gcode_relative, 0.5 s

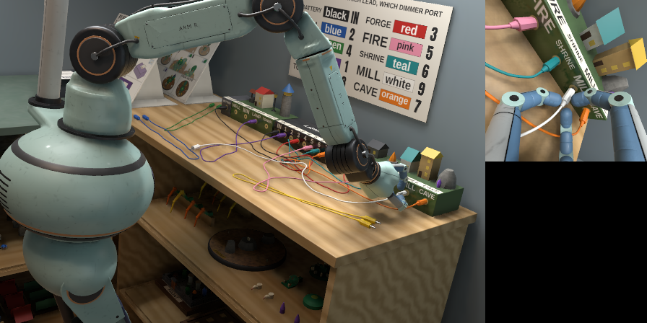R 625 -322 32, 86 7 -50, 32 -84 44, 17, tips 0 -16 133, 14 9 132, -14 8 133. Base. Camera -437 -1158 539, 54 77 -34, 84 -54 11

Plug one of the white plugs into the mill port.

G91 G1 X0.0 Y0.0 Z0.0 A0.0 B0.0 C0.0 S0.0
M100 (thumb) 0.0 9.5 0.0
M100 (index) -7.9 -4.4 -0.1
M100 (middle) 8.4 -4.4 0.0
